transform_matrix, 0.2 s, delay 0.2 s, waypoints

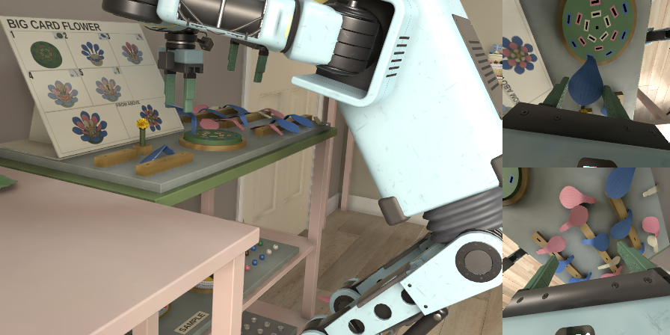R 496 -199 970, 17 -2 -99, 91 -38 16, 110. L 472 140 915, 1 1 -100, -93 38 0, 62. Base. Camera -219 1121 1085, 44 -86 -25, -88 -47 5
right matrix: 0.382 0.909 0.168 0.496 0.923 -0.384 -0.025 -0.199 0.042 0.164 -0.986 0.970; gripper: 0.110
left matrix: -0.376 -0.926 0.006 0.472 -0.926 0.377 0.009 0.140 -0.011 -0.002 -1.000 0.915; gripper: 0.062
base: 0.000 0.000 0.000

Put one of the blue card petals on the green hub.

right matrix: 0.382 0.910 0.163 0.496 0.923 -0.385 -0.017 -0.199 0.047 0.157 -0.987 0.970
left matrix: -0.377 -0.926 0.006 0.473 -0.926 0.377 0.009 0.140 -0.010 -0.002 -1.000 0.911; gripper: 0.060
